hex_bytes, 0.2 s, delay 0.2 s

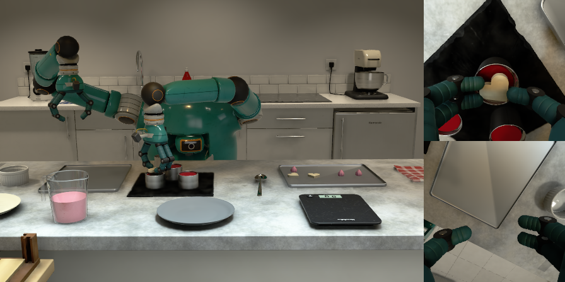R -464 258 1612, 0 100 -1, -83 0 -56, 55, tips 0 -36 135, 12 36 135, -12 36 135. L -175 395 1444, 0 100 0, -72 0 69, 25, tips 0 23 129, 12 -19 131, -12 -20 131. Base. Camera 448, 0 21 98, 100 1 0

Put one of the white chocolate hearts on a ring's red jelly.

80080080080080080090F800800800800800800800800800800800800800800800D2E80080080080080E7F8800813800800800800
